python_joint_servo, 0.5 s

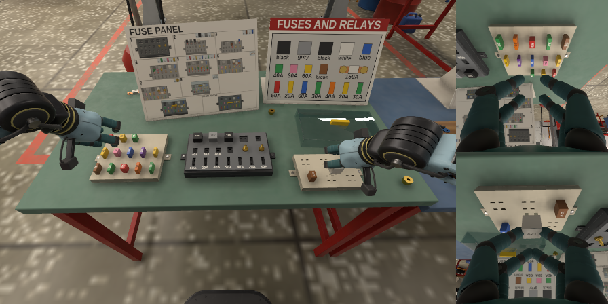R joints 80 84 -90 132 -122 64 145, 459 -296 93, 50 1 -87, -2 100 0, 21, tips 19 -19 130, 19 18 130, -19 5 126, -19 -4 126. L joints 67 81 -63 128 -112 75 138, 480 307 159, 50 0 -87, -1 100 0, 23, tips 19 20 131, 19 -19 131, -19 -19 131, -19 20 131. Torso joints 697. Base. Head 0 52. Camera 127 0 541, 62 0 -78, 0 -100 0
right.servo_j([1.399, 1.461, -1.579, 2.304, -2.131, 1.119, 2.529])
right.gripper.move(0.021)
right.move_thumb(0.019, -0.019, 0.130)
right.move_index(0.019, 0.018, 0.130)
right.move_middle(-0.019, 0.005, 0.126)
right.move_ring(-0.019, -0.004, 0.126)
left.servo_j([1.166, 1.418, -1.094, 2.227, -1.953, 1.306, 2.406])
left.gripper.move(0.023)
left.move_thumb(0.019, 0.020, 0.131)
left.move_index(0.019, -0.019, 0.131)
left.move_middle(-0.019, -0.019, 0.131)
left.move_ring(-0.019, 0.020, 0.131)
torso.move(0.697)
base.move(0.000, 0.000, 0.000)
head.move(-0.001, 0.899)

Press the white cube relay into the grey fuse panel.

right.servo_j([1.493, 0.990, -1.584, 2.083, -2.115, 1.281, 2.731])
right.gripper.move(0.006)
right.move_thumb(0.019, 0.007, 0.117)
right.move_index(0.019, -0.023, 0.104)
right.move_middle(-0.019, -0.021, 0.107)
right.move_ring(-0.019, 0.022, 0.107)
left.servo_j([1.165, 1.419, -1.094, 2.229, -1.953, 1.305, 2.407])
left.gripper.move(0.024)
left.move_thumb(0.019, 0.021, 0.131)
left.move_index(0.019, -0.020, 0.131)
left.move_middle(-0.019, -0.020, 0.131)
